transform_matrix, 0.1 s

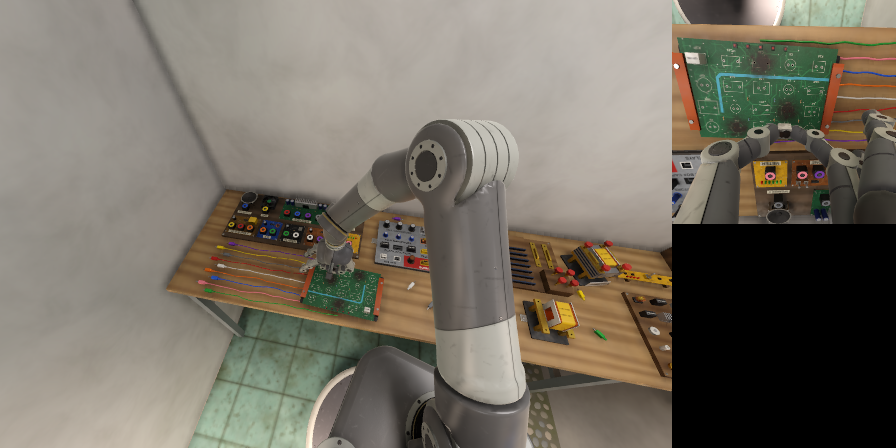R 374 379 106, 0 4 -100, -22 98 4, 12, tips 0 -18 175, 30 107 170, 0 18 178, -30 109 170. Base. Head 26 53. Camera 7 191 930, 53 26 -80, 44 -90 0
matrix: -0.976 -0.218 -0.003 0.374 -0.218 0.975 0.036 0.379 -0.005 0.036 -0.999 0.106; gripper: 0.012; thumb: 0.000 -0.018 0.175; index: 0.030 0.107 0.170; middle: 0.000 0.018 0.178; ring: -0.030 0.109 0.170
base: 0.000 0.000 0.000
head: 0.457 0.934

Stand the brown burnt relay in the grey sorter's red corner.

matrix: -0.974 -0.226 -0.003 0.398 -0.226 0.973 0.036 0.343 -0.005 0.035 -0.999 0.135; gripper: 0.000; thumb: 0.000 0.008 0.163; index: 0.030 0.099 0.175; middle: 0.000 -0.023 0.155; ring: -0.030 0.106 0.172
head: 0.454 0.934
